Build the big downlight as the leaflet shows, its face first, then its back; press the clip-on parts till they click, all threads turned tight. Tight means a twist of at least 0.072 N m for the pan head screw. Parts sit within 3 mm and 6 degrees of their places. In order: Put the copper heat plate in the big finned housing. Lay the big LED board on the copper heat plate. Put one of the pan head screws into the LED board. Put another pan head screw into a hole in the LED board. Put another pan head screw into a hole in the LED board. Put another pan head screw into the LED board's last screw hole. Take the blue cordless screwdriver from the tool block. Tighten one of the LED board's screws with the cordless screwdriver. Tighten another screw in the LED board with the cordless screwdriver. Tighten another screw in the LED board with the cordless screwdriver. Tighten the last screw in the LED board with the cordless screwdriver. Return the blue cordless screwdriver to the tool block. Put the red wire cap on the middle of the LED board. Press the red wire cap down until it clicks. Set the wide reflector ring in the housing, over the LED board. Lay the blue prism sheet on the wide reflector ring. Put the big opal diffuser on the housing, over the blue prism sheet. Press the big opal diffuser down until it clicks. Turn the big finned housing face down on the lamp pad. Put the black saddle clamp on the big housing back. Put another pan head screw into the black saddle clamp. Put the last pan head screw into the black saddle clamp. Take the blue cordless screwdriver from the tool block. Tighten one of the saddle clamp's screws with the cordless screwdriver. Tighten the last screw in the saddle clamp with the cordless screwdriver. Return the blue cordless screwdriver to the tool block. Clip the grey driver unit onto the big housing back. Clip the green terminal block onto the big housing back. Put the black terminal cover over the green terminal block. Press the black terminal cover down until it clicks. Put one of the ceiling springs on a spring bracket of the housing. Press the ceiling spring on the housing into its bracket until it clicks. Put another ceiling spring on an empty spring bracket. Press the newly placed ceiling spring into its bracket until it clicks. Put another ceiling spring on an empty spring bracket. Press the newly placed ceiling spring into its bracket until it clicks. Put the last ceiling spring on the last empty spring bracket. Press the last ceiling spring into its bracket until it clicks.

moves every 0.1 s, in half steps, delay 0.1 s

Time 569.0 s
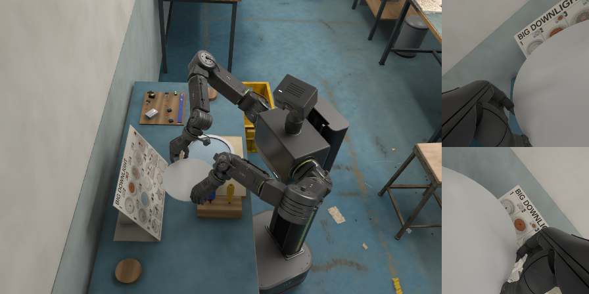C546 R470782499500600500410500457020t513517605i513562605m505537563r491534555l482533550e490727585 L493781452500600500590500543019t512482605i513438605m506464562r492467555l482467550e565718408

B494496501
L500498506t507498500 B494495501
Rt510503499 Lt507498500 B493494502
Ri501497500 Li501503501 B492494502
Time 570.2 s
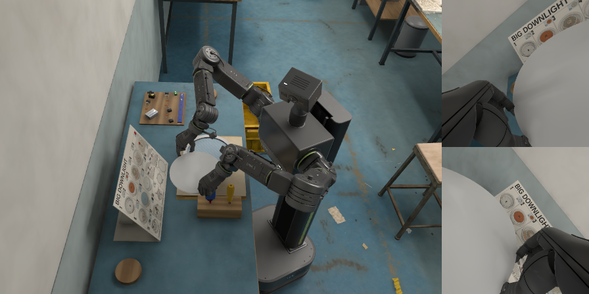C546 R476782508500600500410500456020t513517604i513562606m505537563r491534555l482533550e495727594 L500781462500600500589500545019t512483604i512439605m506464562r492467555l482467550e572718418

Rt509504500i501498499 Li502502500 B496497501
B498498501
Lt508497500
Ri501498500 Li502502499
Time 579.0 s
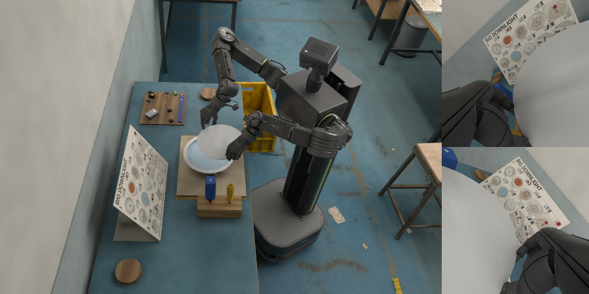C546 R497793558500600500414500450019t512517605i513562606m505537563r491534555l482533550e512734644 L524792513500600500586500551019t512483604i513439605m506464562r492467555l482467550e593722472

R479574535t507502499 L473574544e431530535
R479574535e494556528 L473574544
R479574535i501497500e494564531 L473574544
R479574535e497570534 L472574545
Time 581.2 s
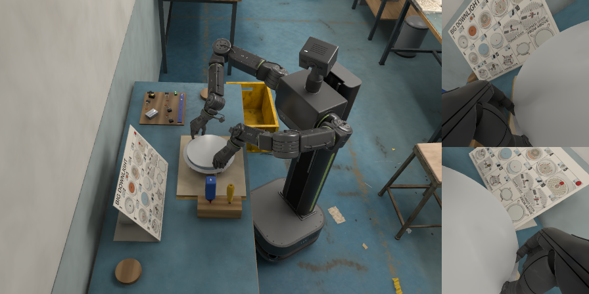C546 R486825573500600500414500450019t512517605i512562605m505537563r491534555l482533550e513756657 L513824528500600500586500551019t512483604i513438605m506464562r492467555l482467550e569740486

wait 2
Ri502497500
hold
Lt507498499
hold
R506498497 L503498503i501503500
R504498499 L503498500
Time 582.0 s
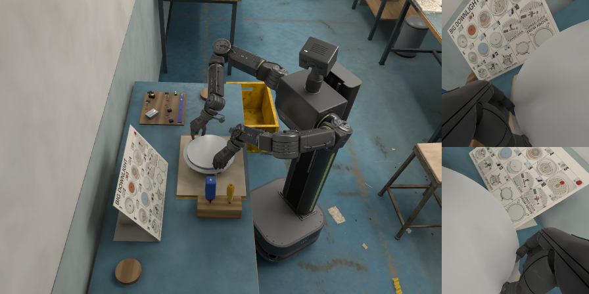C546 R486825573500600500414500450019t512517604i513562606m505537563r491534555l482533550e513756657 L513824528500600500586500551019t512483605i513438605m506464562r492467555l482467550e569741486

R503498500 L504498499
R501498501 L504498499
R501498501i500498499 L504498499
R503498503t505500500i500499499 L506498497t505498500i501500500
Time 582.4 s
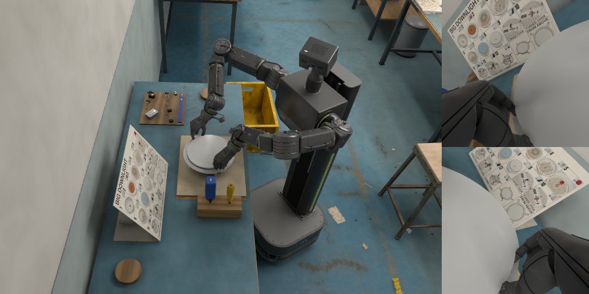C546 R486825574500600500414500449018t514518604i514560605m505537563r491534555l482533550e513756657 L514825528500600500586500551019t515483604i513440606m506464562r492467555l482467550e569741486

R501498504t504498500i499503500 L504498496t504501500i501497500
R501496504t503497500i499504500 L506496494t503502500i501496500
R501496504t502496500i499504500 L506496494t502503500i499496500
R500494503t500497500 L506494494t500503500
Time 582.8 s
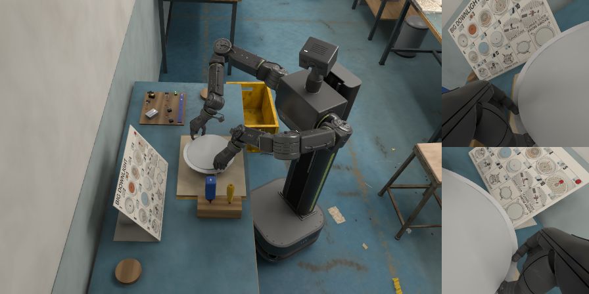C546 R485825574500600500414500449022t517515604i513563605m505537563r491534555l482533550e513757658 L514824527500600500586500551022t517484605i514436606m506464562r492467555l482467550e570741485

R501490501t499498500 L504490496
R501486501t497499500 L504486499t497502500
R503486500t497500500 L503488500t496501500e503488503
Rt497500500 L503492500
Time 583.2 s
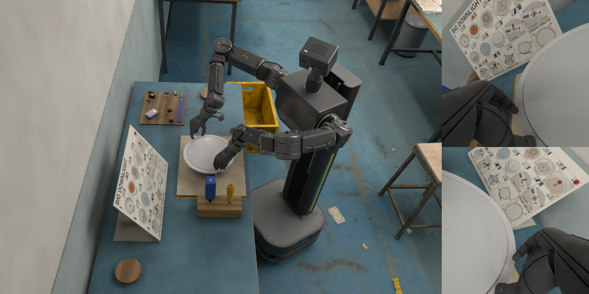C546 R485823575500600500414500449025t515513604i513564605m505537563r491534555l482533550e514756659 L514823527500600500586500551024t515486605i513435606m506464562r492467555l482467550e571739484

Lt498500500
hold
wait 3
R503498497 L503500497
L504500496
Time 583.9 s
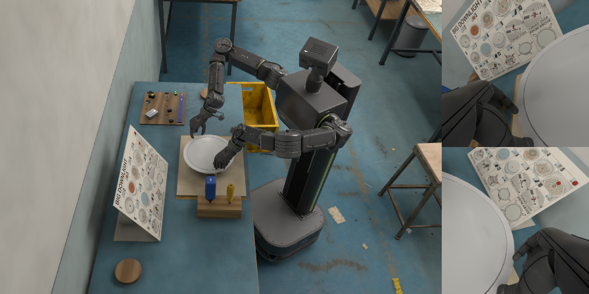C546 R485823575500600500414500450025t513513604i513564605m505537563r491534555l482533550e514756659 L514822527500600500586500551024t513487605i513435606m506464562r492467555l482467550e571739485

hold
R504498499 L503500497
hold
hold
hold
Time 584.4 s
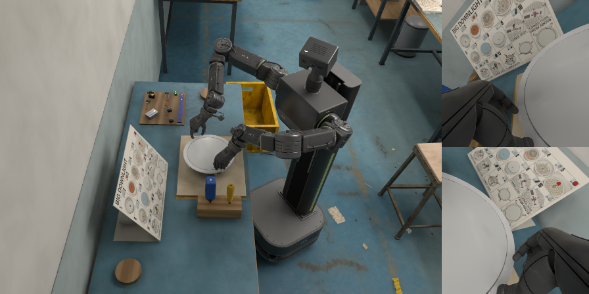C546 R485823574500600500414500450025t513513604i513564605m505537563r491534555l482533550e514756659 L514823526500600500586500551024t513487605i513435606m506464562r492467555l482467550e571739485

R507500490t500504500i500497500 L497500508t500496500i500503500
R513500482500498500500t500502500i500499500m500500499 L493502518t500498500i500502500
R517502477t500502500m500499500 L489504525t500498500i500502500
R516504479t500501500i500499500 L487504524501498501500t500498500i500502500
R511506486500498500500m500500499 L493506518m500500499r500500499
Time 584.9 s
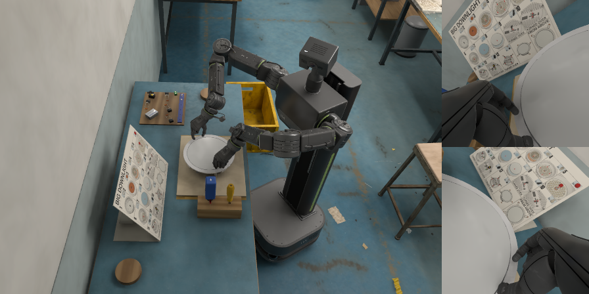C546 R487823572500600500414500449022t513516604i513563605m505536562r491534555l482533550e512756656 L513823529500600500586500551021t513484605i513437606m506464562r492467555l482467550e569740487

R507508493i500499500m500501500 L496508510t500499500i500501500m499500500r500499500
Rt500501500m500500499 L500506503500500500500
Rm500500501 Lm500500501
Rm500500499
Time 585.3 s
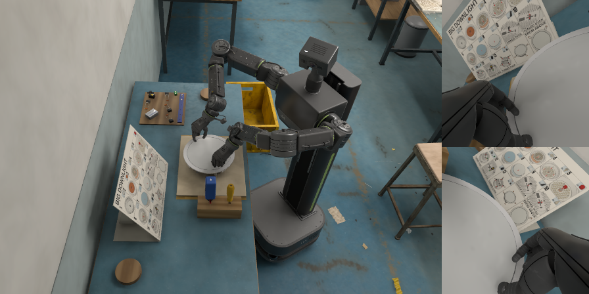C546 R488825570500600500414500448020t513516604i513562605m505537562r491534555l482533550e511756655 L511824531500600500586500552019t513483605i513439606m505464562r492466555l482467550e567741488

Rt500501500r500500499l500500499 L503500500
hold
Ri500499500
R504500499t499500500m500500501r500500501l500500501 L503500500
R504506499 L503504500
R503510500 L503508500
R503512500 L504512499
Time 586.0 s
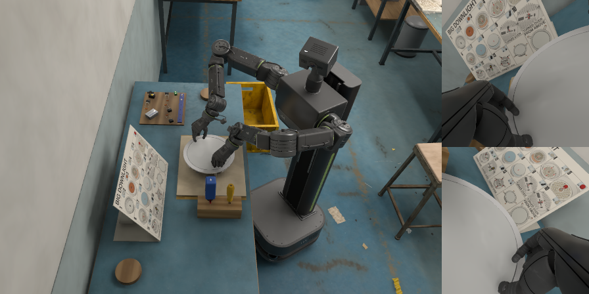C546 R488825570500600500414500448019t512517604i513561605m506537562r492533555l482533550e511756655 L511825531500600500586500551019t513483605i513439605m505464563r492466555l482467550e567742489

R503514500l501500500 L504514499
R500512500t500499500 Li499500500
L501510499t499501500
R500508500i500500501
